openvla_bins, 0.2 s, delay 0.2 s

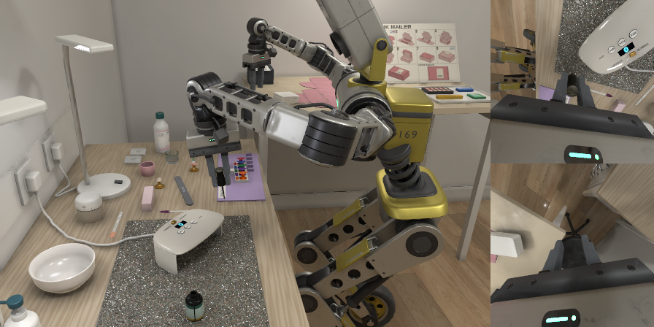R 42 -289 1582, 0 91 41, -62 32 -71, 35. L -54 37 956, 14 90 41, -99 16 -2, 18. Base. Camera 1314, 0 -91 -42

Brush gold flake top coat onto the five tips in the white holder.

128 128 128 128 128 128 81 134 109 170 130 131 123 0 128 128 128
